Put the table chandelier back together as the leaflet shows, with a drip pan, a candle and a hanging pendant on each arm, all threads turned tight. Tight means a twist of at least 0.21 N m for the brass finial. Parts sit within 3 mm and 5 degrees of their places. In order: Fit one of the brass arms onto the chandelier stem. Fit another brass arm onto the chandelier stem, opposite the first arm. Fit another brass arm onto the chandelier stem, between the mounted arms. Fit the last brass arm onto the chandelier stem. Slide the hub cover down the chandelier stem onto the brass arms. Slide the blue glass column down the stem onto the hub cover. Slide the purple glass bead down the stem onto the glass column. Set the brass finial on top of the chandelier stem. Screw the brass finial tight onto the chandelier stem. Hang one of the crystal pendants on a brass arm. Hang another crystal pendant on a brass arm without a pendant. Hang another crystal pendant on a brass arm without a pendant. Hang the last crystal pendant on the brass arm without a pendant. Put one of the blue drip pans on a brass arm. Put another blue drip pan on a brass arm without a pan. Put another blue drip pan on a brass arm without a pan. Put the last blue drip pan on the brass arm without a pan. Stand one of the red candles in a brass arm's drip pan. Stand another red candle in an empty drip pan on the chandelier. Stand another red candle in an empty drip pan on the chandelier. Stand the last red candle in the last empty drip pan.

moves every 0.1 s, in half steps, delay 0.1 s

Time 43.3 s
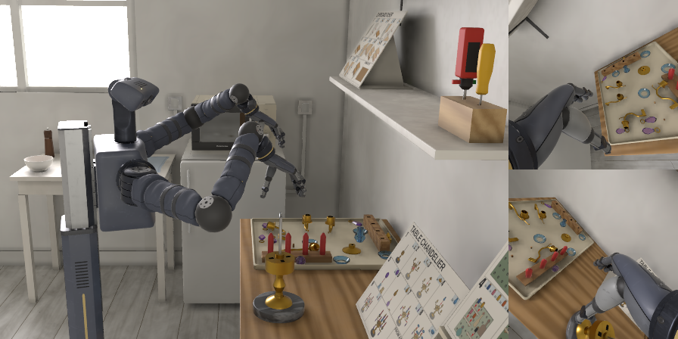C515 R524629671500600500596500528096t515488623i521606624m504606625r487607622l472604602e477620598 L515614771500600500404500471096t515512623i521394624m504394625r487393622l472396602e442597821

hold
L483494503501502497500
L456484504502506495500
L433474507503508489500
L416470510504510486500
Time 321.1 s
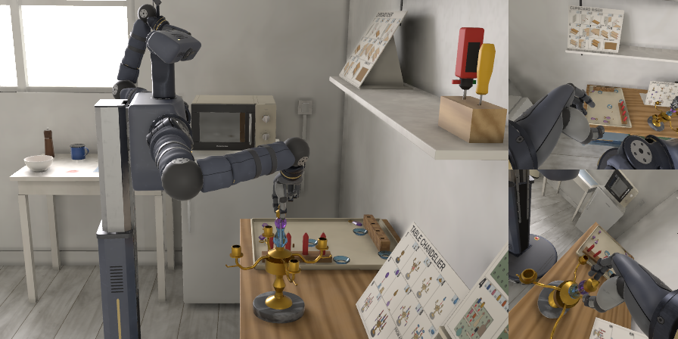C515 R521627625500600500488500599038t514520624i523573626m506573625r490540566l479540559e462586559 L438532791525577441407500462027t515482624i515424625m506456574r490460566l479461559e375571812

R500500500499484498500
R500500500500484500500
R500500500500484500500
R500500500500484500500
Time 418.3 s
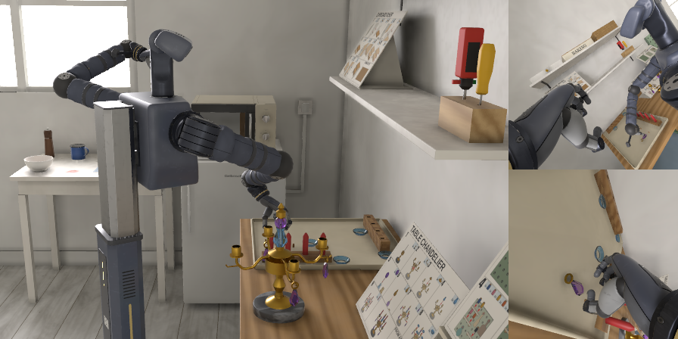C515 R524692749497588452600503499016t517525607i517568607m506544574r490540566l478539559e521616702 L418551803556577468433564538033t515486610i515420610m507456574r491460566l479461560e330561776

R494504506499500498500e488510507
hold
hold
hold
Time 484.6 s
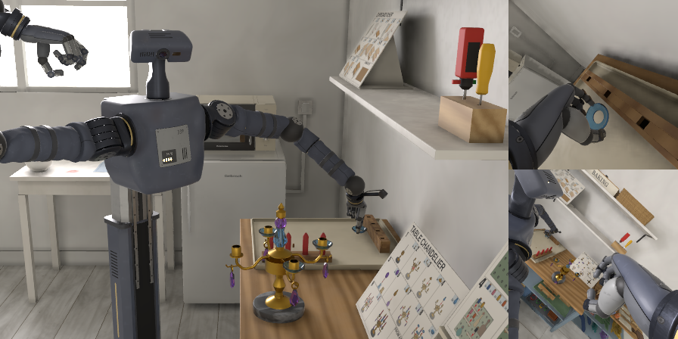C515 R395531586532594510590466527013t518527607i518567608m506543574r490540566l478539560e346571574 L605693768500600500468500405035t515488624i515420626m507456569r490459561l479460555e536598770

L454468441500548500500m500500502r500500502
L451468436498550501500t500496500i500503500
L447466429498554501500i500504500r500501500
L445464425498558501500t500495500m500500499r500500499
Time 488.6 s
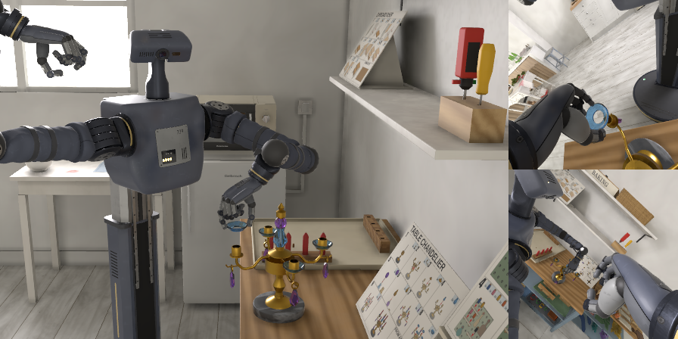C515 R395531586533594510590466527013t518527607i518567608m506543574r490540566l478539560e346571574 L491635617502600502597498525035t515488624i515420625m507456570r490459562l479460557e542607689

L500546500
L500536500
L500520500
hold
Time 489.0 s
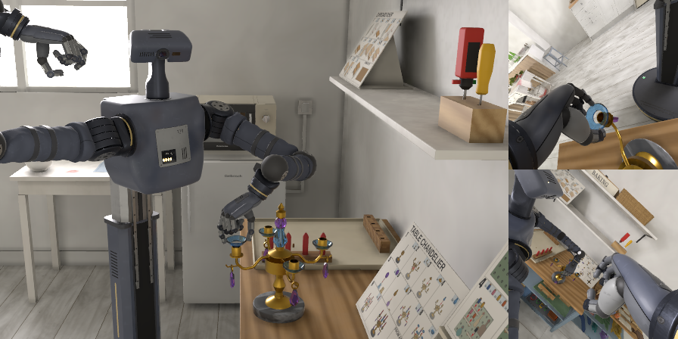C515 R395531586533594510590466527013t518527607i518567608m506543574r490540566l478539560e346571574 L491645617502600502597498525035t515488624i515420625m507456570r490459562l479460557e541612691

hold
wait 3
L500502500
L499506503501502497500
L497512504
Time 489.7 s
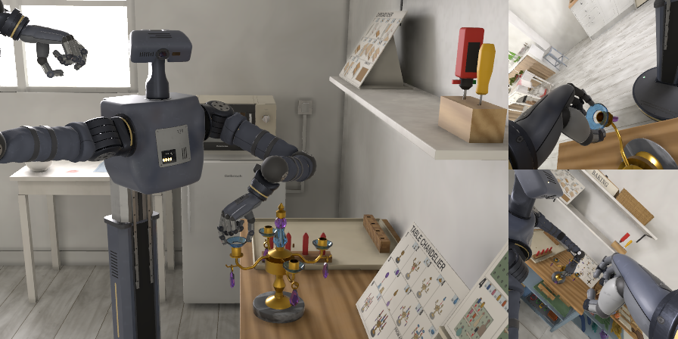C515 R395531586533594510590466527013t518527607i518567608m506543574r490540566l478539560e345571574 L491645617502600502597498525035t515488624i515420625m507456570r490459562l479460557e541612691

L498514501
L500512500
L500506500
hold
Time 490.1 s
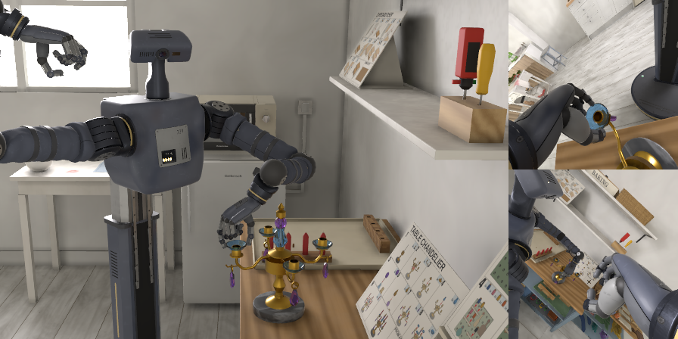C515 R395531586533594510590466527013t518527607i518567608m506543574r490540566l478539560e345571574 L490648617503600502597497524035t515488624i515420625m507456570r490459562l479460557e540613691

hold
L498510501
L498520501
L500524500
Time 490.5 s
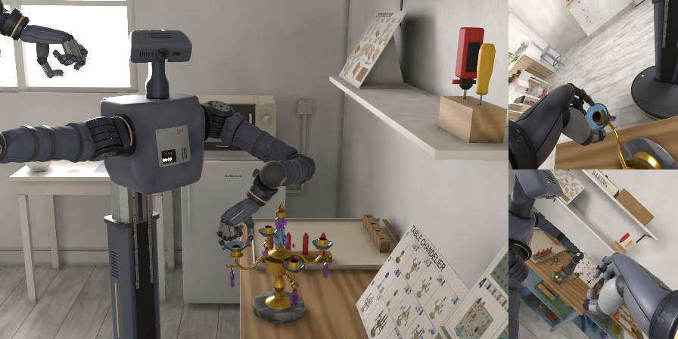C515 R395531586533594510590466527013t518527607i518567608m506543574r490540566l478539560e346571574 L490649617503600502597497524035t515488624i515420625m507456570r490459562l479460557e540614691

L502520499t499498500i500502500m500500501
L500512500t500499500i500501500m500500501
Lt500501500i500499500m500500499
Lt500502500i500498500m500500499
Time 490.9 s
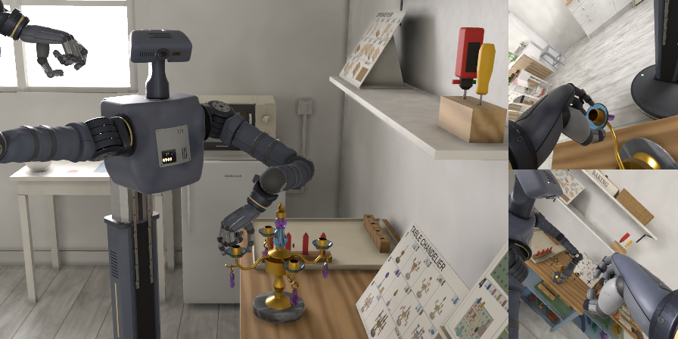C515 R395531586533594510590466527013t518527607i518567608m506543574r490540566l478539560e346571574 L490653617503600502597497524036t514489624i515419625m507456570r490459562l479460557e539616692

Lt500504500i500496500
Lt500505500i500495500
Li500494500m500500502r500500502l500500501
Li500496500m500500503
Lt501501500m500500503r500500502l500500502
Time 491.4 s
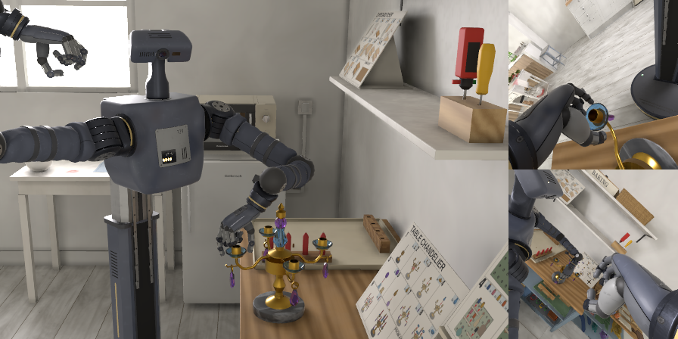C515 R395531586533594510590466527013t518527607i518567608m506543574r490540566l478539560e346571574 L490653617503600502597497524043t514493624i515414625m507456570r490459563l479460557e539616692

Lm500500502r500500502
Lm500500502
Ll500501501
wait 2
L501480502
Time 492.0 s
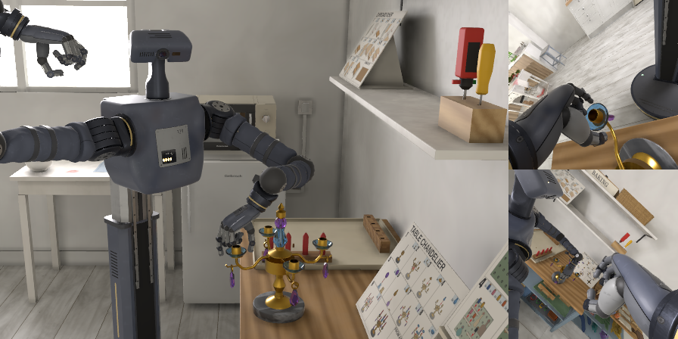C515 R395531586533594510590466527013t518527607i518567608m506543574r490540566l478539560e346571574 L490653617503600502597497524045t515494624i515412625m507456574r490459566l478461560e539616692

L501458502l501500500e509478495
L503436510e515464498
L510422522501498502500
L522434547t500494500i501505500m500500499
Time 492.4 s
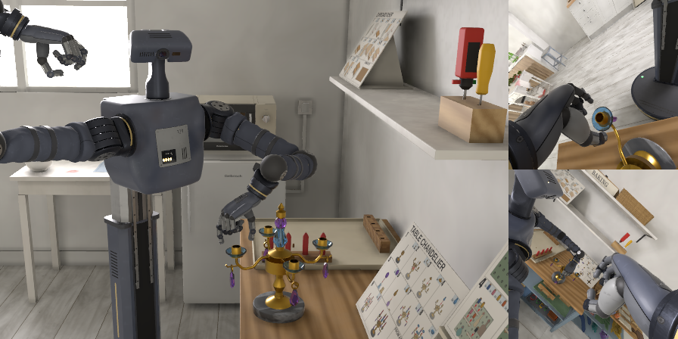C515 R395531586533594510590466527013t518527607i518567608m506543574r490540566l478539560e345571574 L491640619502600502597497525045t515494624i515412625m507456574r490459566l479461560e542609692

L534460573t500496500i500503500m499500500
L544486592t500493500i500507500
L549506605499500503500t501484499i501516499m500500497r500500497l500500498
L549516610499498503500t500496500i500504500m501500500r500501500l500500499
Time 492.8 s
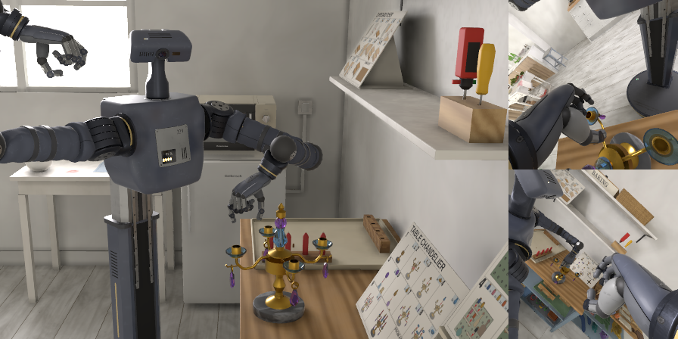C515 R395531586533594510590466527013t518527607i518567608m506543574r490540566l478539560e345571574 L500635638502600501597498525032t516486624i515421625m506456574r490459565l479461559e548608712

L549516610t500488499i501511499m500500498r500500498l500500498e508490630
L548516608t499505500i499495500m500500502r500500502l500500501
L550516607500500500500t499502500i499498500
L550518607498500501500
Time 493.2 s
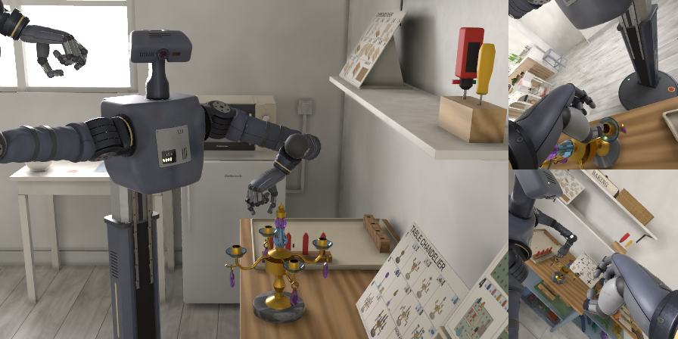C515 R395531586533594510590466527013t518527607i518567608m506543574r490540566l478539560e346571574 L510638659501600501597499526025t515481624i515425625m506456573r490460565l479461558e549606733

L551518609499498503500t500500501i500501500
L551516609t501494500i501507500m500500499r500500499
L548516608t500497500i500503500m499500500r499500500
L549524605500500500500t501493499i501506499m500500499
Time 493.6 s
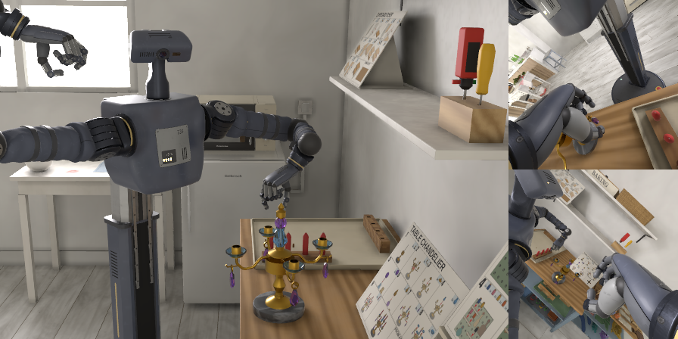C515 R395531587533594510590466527013t518527607i518567608m506543574r490540566l478539560e346571574 L521642684500600499596500527024t515480624i515427625m506456574r490460566l479461559e542598762

L549534601t501486497i501512497m500500497r500500497l500500498
L540558588500500500500t500498500i500502500m500500501r501500500l501500500
L533580571t500494499i500507499m500500499r500500498l500500499
L522590545500500500500t499506502i499494502m500500502r500500502l500500501
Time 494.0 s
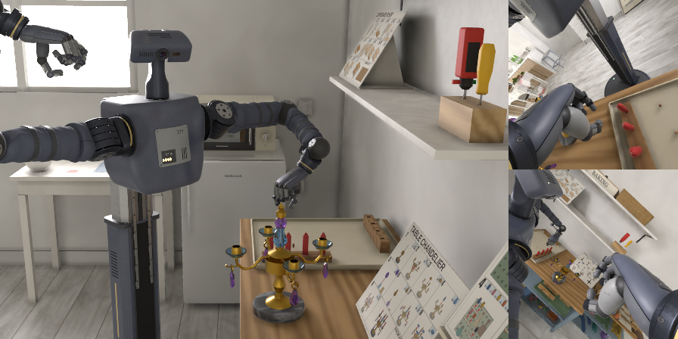C515 R395531587533594510590466527013t518527607i518567608m506543574r490540566l478539560e346571574 L530652704500600498596501528012t516472623i516433624m506457573r490460565l479461558e532584778

L513586523l500500501
L505568509i499495501
L501544502
L497522499t500501500
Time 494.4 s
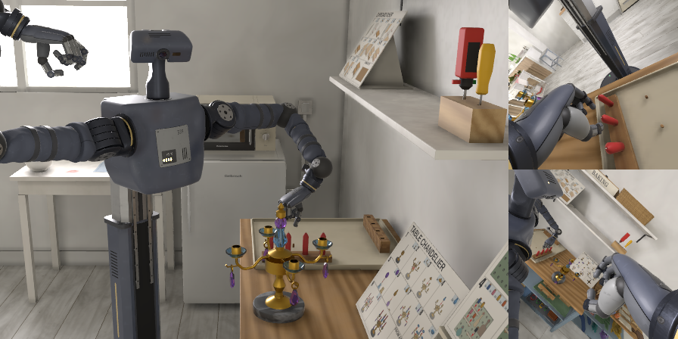C515 R395531586532594510590466527013t518527607i518567608m506543574r490540566l478539560e346571574 L533669709499600498596501527018t515476625i515429625m506457574r490460566l479461559e532587778

hold
hold
L500498500
hold
hold
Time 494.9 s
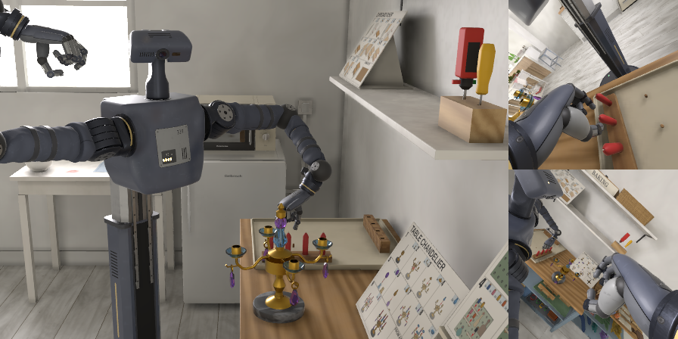C515 R395531586533594510590466527013t518527607i518567608m506543574r490540566l478539560e346571574 L533671709500600498596501528019t515477625i515429625m506457574r490460566l479461560e532588778

L500498500
hold
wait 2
L500514500503500501500
L501528497
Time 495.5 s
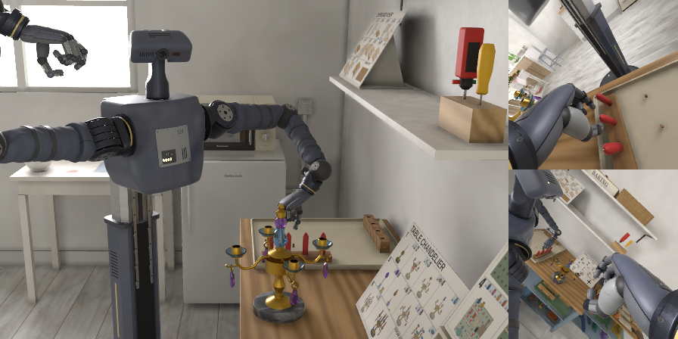C515 R395531586533594510590466527013t518527607i518567608m506543574r490540566l478539560e346571574 L533670709500600498596501527019t515477625i515429625m506457574r490460566l479461560e532588778

L501536497503502501500
L500536500
L498528501
L500518500
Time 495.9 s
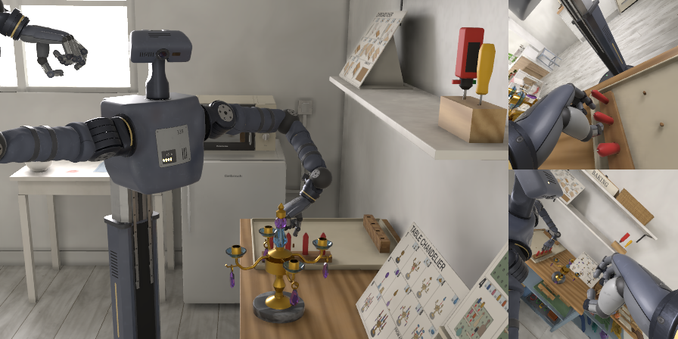C515 R395531586533594510590466527013t518527607i518567608m506543574r490540566l478539560e346571574 L533678709499600501596501527019t515477625i515429625m506457574r490460566l479461560e533593775

L500510500
hold
hold
Lt500495500i500504500
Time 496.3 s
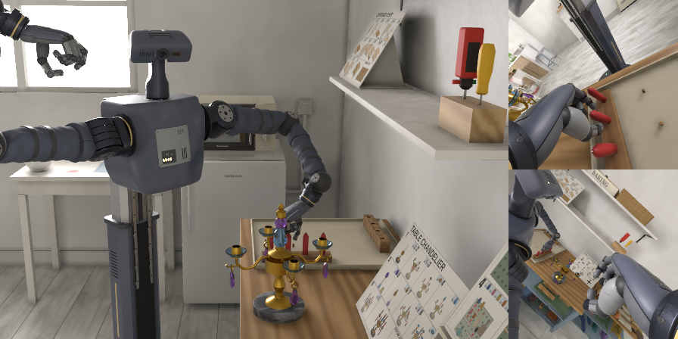C515 R395531586533594510590466527013t518527607i518567608m506543574r490540566l478539560e346571574 L533680709499600500596501527019t515477625i515429625m506457574r490460566l479461560e534594775

Lt500494500i500510500
Li500505500
Lt500495500i500505500
Lt500495500i500503500
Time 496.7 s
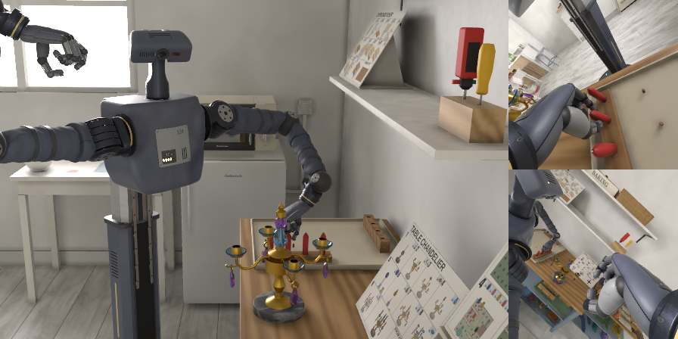C515 R395531586533594510590466527013t518527607i518567608m506543574r490540566l478539560e346571574 L533680709499600500596501527009t515471625i515436625m506457574r490460566l479461560e534594775

Lt500493498i501509498r500500499
Lt502483494i503518494m500500497r500500497l500500497
Lt502482493i504520492l501500497
Lt502484494i503517494m500500497r500500497
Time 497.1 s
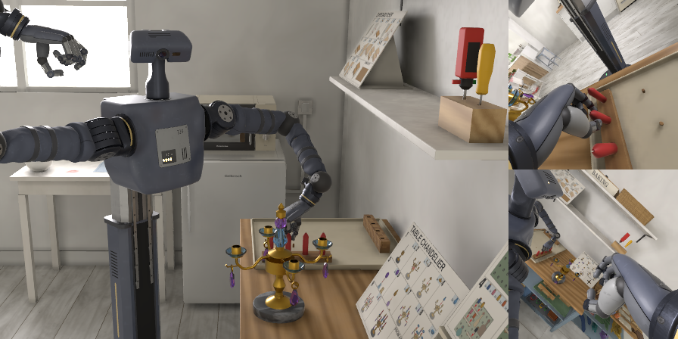C515 R395531586533594510590466527013t518527607i518567608m506543574r490540566l478539560e346571574 L533680709499600500596501527005t515468624i515439625m506457572r490460564l479461558e534594775

Lm500500497r500500497l501499497
Lt502482494i502519493m500500497
Lt502480494i503520493m500500497r500500497
Lm500500497r500500497l500500498
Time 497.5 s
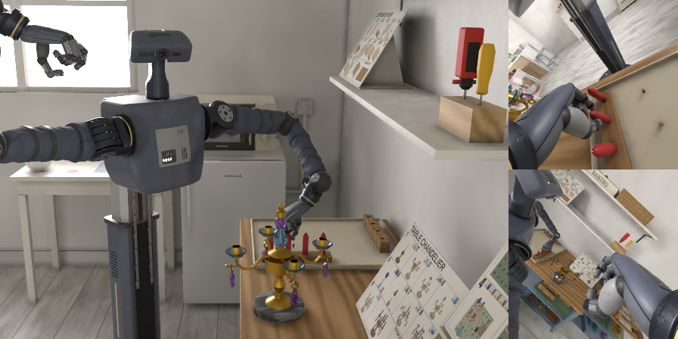C515 R395531586533594510590466527013t518527607i518567608m506543574r490540566l478539560e346571574 L533680709499600500596501527005t515468624i516439625m506456569r490460561l479460555e534594775

L500496500t502482494i503518493m500500497l500500498
L500480500t502484495i502516494m500500497r500499497l500500498
L501462497500498500500t502488496i502513495m500500497l500499498
L506452478500488500500t501489497i502511497
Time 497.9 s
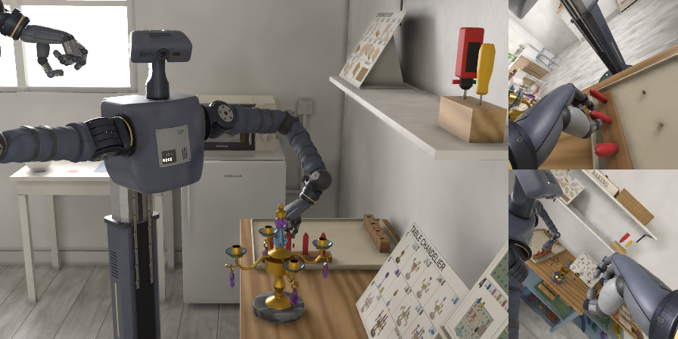C515 R395531586533594510590466527013t518527607i518567608m506543574r490540566l478539560e346571574 L533677709499600500596501527005t515468624i515439625m506456565r490459558l479460552e533593775

L511446455500478500500t501491497i502509497m500499498r499499499
L519442430500468500500t501490497l500499499
L523438414500458500500i501510497r499498499e514510481
L526436406499454503500t501489497i501511497e519510473
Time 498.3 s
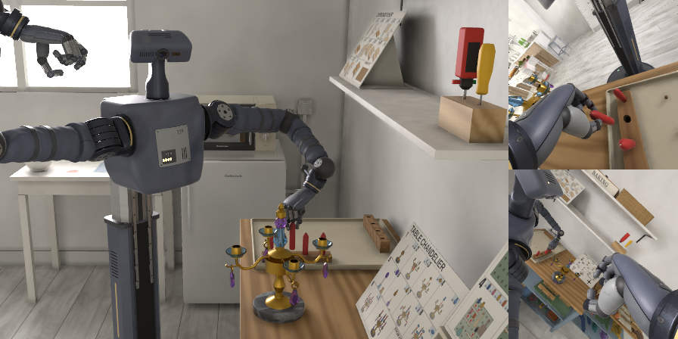C515 R395531586533594510590466527013t518527607i518567608m506543574r490540566l478539560e346571574 L536663694499600500587501549006t516469624i516439625m506455563r490458556l478458551e535592773

L526434403498452501500t501486496i501513496
L525434404498452501500
L525434404498452501500t501487497
L526434403500452500500t501488497i502512496
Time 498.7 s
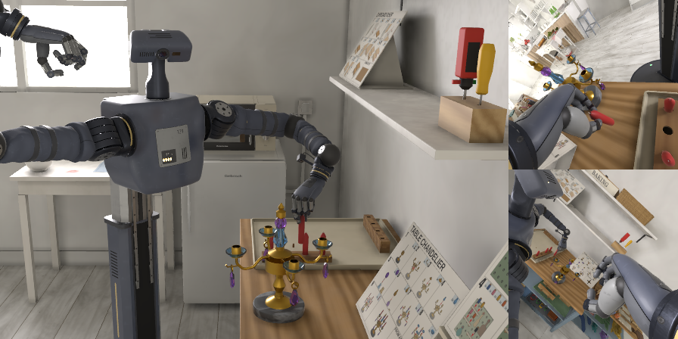C515 R395531586533594510590466527013t518527607i518567608m506543574r490540566l478539560e346571574 L542648673498600499564502577006t515468624i515439625m507455563r490457556l478458551e540596765

L526434403500452500500t501489497
L525432404498452501500t501490497i502510497
L525432404498452501500t501492498i501509498
L524436407498454501500i501508498e528494427
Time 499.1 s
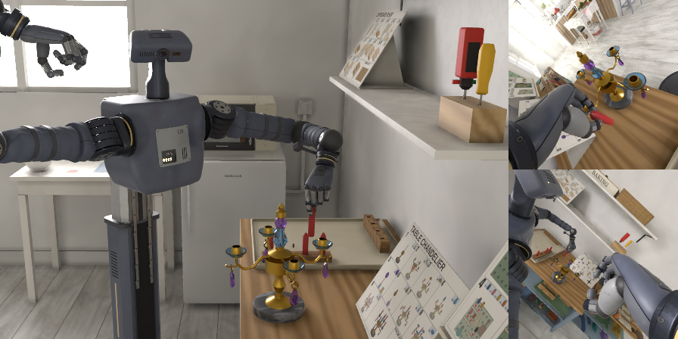C515 R395531586532594510590466527013t518527607i518567608m506543574r490540566l478539560e346571574 L547635654498600499536502593006t515469624i516439625m507455563r490457556l478458551e545598755

L522442412498456501500t501493498
L522458424499460498500t500494499i501507498m500500501r500500501l500500501
L516482438499468498500t500496499i501505498m500500502r500500502l501501502
L510508465500482500500t500497499m500500503r500501503l501501503
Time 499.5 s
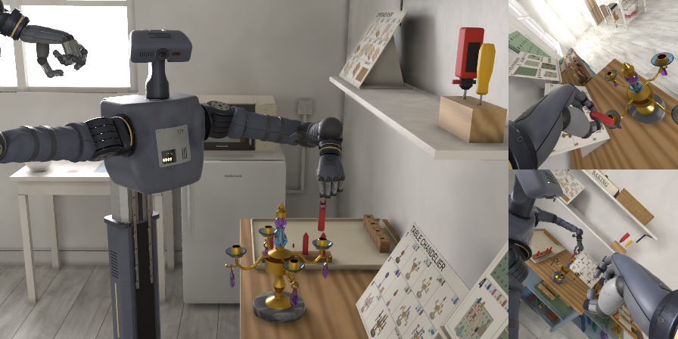C515 R395531586533594510590466527013t518527607i518567608m506543574r490540566l478539560e346571574 L552624635498600497505503600007t515469625i515439626m507455563r490457556l478458551e550597739

L503528489500492500500i500503499m500501504r500501503l501501503
L500522500t501494498i501506498
Lt501489497i501510497m500500501
L501500502t501485496i502514496m500499499r500499498l500500499
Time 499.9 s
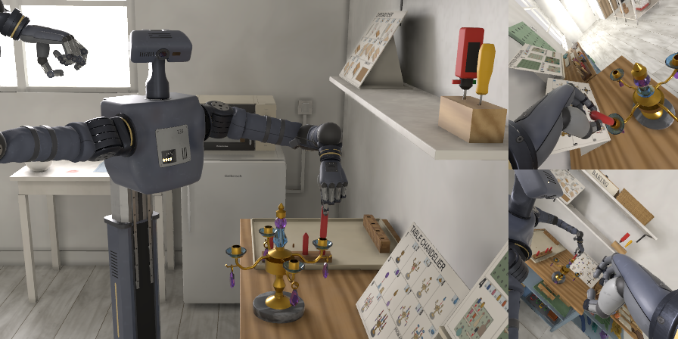C515 R395531587532594510590466527013t518527607i518567608m506543574r490540566l478539560e346571574 L553628632498600497499503600006t516469624i515439625m507456567r490458560l479459554e551599735

Lt502483495i503516495m500499498l500499498
Lt501483495i503517494m500500497r500499497
Lt501486496i503516495m500499497l500499498
Lt501488497i502513496
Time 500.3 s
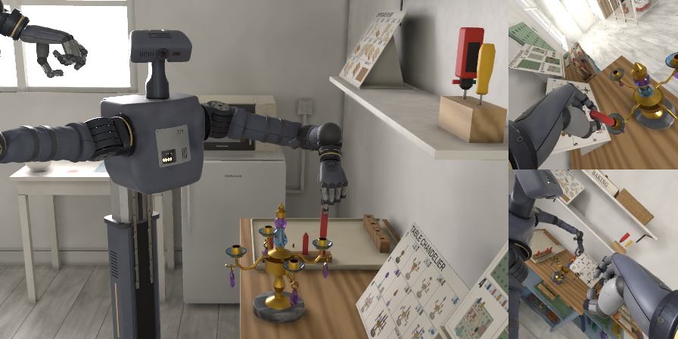C515 R395531586533594510590466527013t518527607i518567608m506543574r490540566l478539560e346571574 L553628632498600497499503600006t516468624i516439626m507455564r490457557l478458552e551599735

Lt501490497i501512496r500500499
L500502500t501492498i501508497
L498508501498500501500t500494498i500507498
L499514503497500502500i501506498m500501501
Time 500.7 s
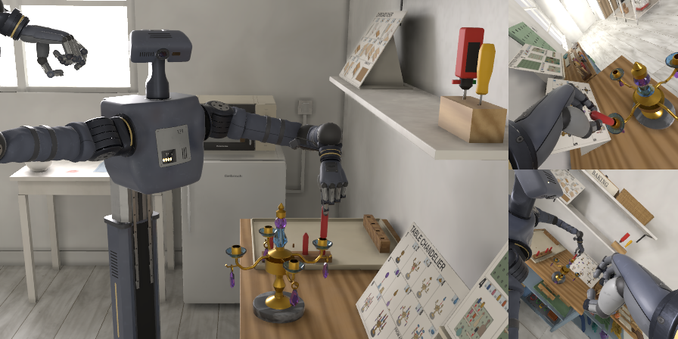C515 R395531586533594510590466527013t518527607i518567608m506543574r490540566l478539560e346571574 L553629632498600497499503600007t516469624i516439625m507455563r490457556l478458551e551599735

L501518502t501493498i501507498m500501502r500500501l501501501
L501516502t501491498i501509498m500501501
L500510500t501488497i501511497r500499500
Lt501487497i502512496m500499499l500499499
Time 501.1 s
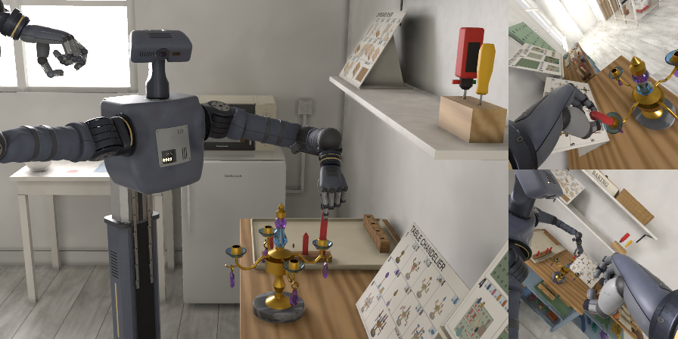C515 R395531586533594510590466527013t518527607i518567608m506543574r490540566l478539560e345571574 L553632633497600496499504600007t516469624i515439626m507456564r490458557l479459552e550600737

Lt501490497i502511496
Lt501492498i502509497r500500499
Lt501493498i501507498
L498500501i501508498
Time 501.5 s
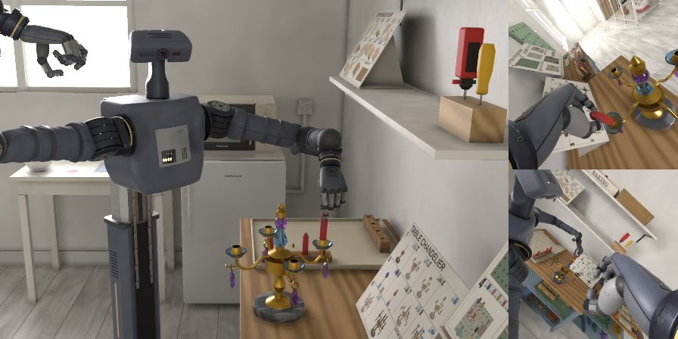C515 R395531586533594510590466527013t518527607i518567608m506543574r490540566l478539560e346571574 L553632633497600496499504600007t516469624i516439625m507455563r490457556l478458551e550601737

L498508501t501491498
L500514500
L500516500t500492498
L500516500t500495498i501506498
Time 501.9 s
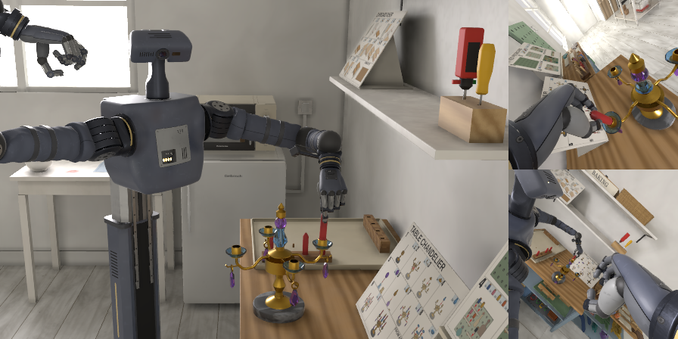C515 R395531586533594510590466527013t518527607i518567608m506543574r490540566l478539560e346571574 L553634633497600496499504600007t516469624i516439626m507455563r490457556l478458551e550601737

L500510500t500498499i500502499
Lt500501500i500499500
Lt500502500i499498500
Lt500503500i500497500
Lt500504500i500496500
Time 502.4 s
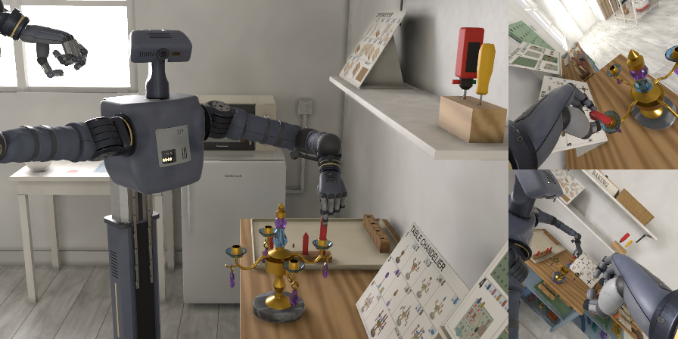C515 R395531586533594510590466527013t518527607i518567608m506543574r490540566l478539560e346571574 L553636633497600496499504600009t515470624i515437626m507455563r490457556l478458551e550602737

Lt500504500i500495500m500502503r500502503l501502502
Lm500501503r500501503l500501502
Lm500502508r500502506l501502506
Lm500501507r500500504l500501503
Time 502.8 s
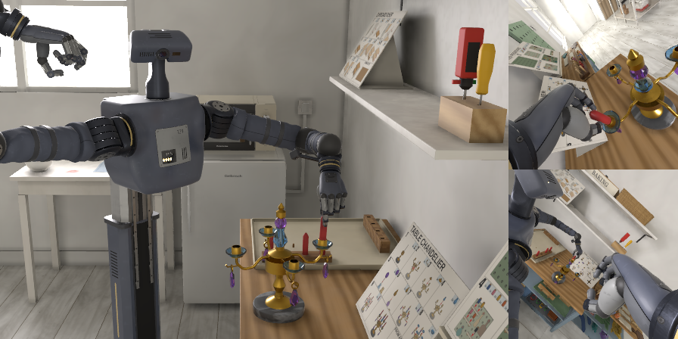C515 R395531586533594510590466527013t518527607i518567608m506543574r490540566l478539560e346571574 L553636633497600496499504600015t515475624i515432626m507456565r490458558l478459552e549602737

Lm500500503r500501503l501502504
Lm499500502r500500502l500501503
Lm499500502r500500502
Lr500500502
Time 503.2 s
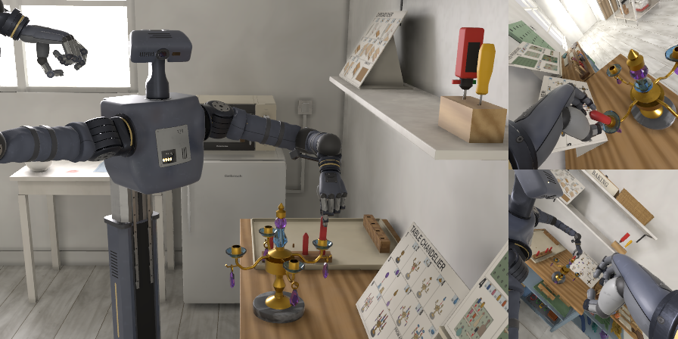C515 R395531586533594510590466527013t518527607i518567608m506543574r490540566l478539560e346571574 L553636633497600496499504600016t515475624i515431626m507457571r490459563l479461557e549602737

Lr500500502l500500501
L500496500m500499502
L500480500r500501501
L499458503r500501501
L499438510500504500500
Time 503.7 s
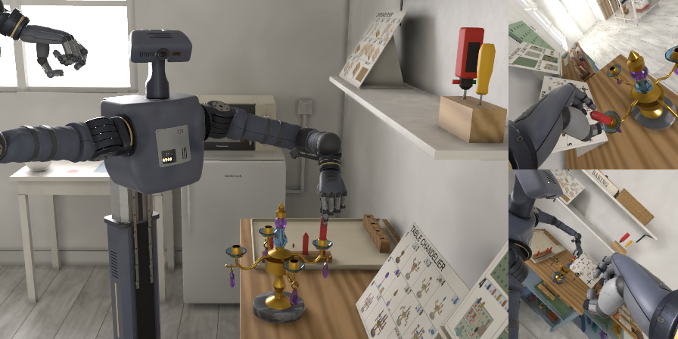C515 R395531586533594510590466527013t518527607i518567608m506543574r490540566l478539560e346571574 L553634633497600496499504600016t515475624i515431626m506457574r490459565l478461559e550601737

L498432522500508500500
L498456542502514499500
L497492565502522499500
L495530585502528499500e479494578
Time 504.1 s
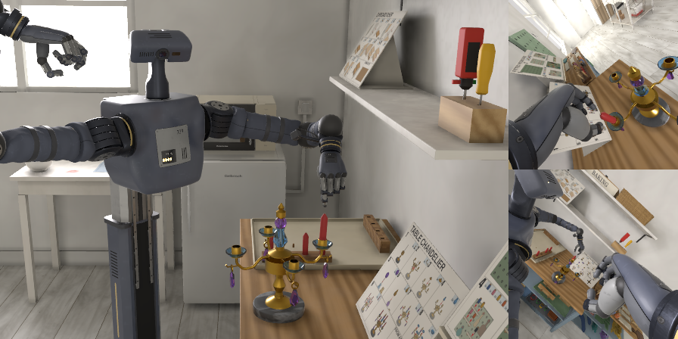C515 R395531586533594510590466527013t518527607i518567608m506543574r490540566l478539560e345571574 L552622638498600496506504600016t515475624i515431626m506457574r490460566l478461559e550597740

L494556597502532499500t500501500i500499500e472492589
L493566602502534499500
L493568602502536499500
L494566601502536499500
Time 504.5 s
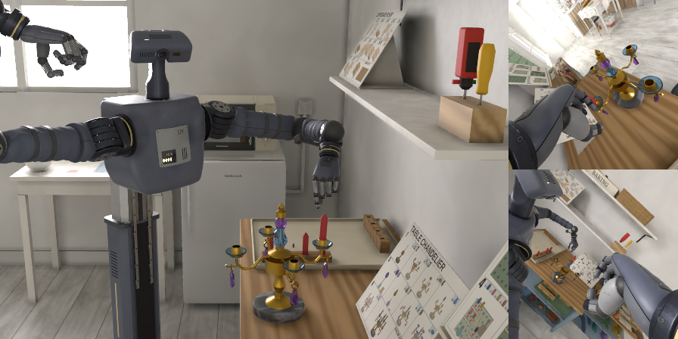C515 R395531586533594510590466527013t518527607i518567608m506543574r490540566l478539560e346571574 L551634661499600498532503595017t515476624i515430626m506457574r490460566l478461559e542594762

L494568604502536499500t500501500
L494568604502536499500
L494568604502536499500i500499500
L493568602502536499500
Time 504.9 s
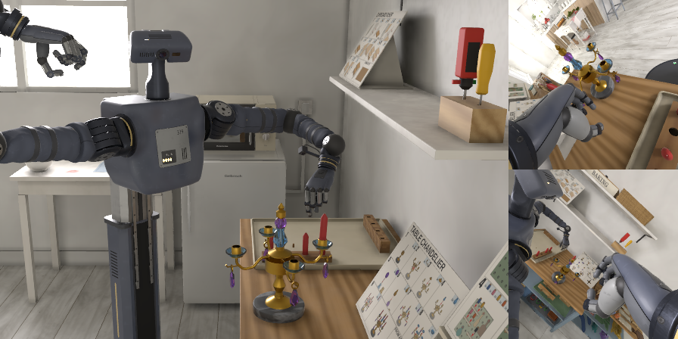C515 R395531586533594510590466527013t518527607i518567608m506543574r490540566l478539560e346571574 L549647681499600499554502584018t515476624i515430626m506456575r490460566l478461559e536590773

L494566600502534499500t500501500
L495564590501530497500
L497560577501526497500
L497552548502518499500
